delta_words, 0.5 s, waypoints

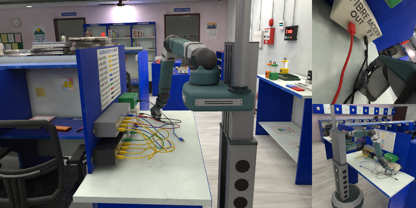R -6 548 1732, 19 96 19, -64 -3 76, 0, tips 18 38 106, 19 56 107, 6 43 74. Base. Camera 546, -1 24 97, 100 3 0

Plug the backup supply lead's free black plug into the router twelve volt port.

R right 29 away 12 tipaway 0t500500500i500500500m500500500 B500500500
